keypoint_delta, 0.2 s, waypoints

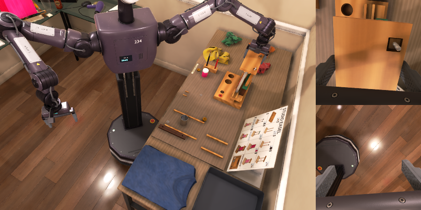R -435 906 574, 0 100 0, -95 0 -30, 110. L 650 906 1082, 0 100 0, 87 0 -49, 101. Base. Camera 2000, 3 80 61, 100 -3 0

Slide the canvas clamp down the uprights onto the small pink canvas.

R500500500 L499506503490500504508500494 B500500500
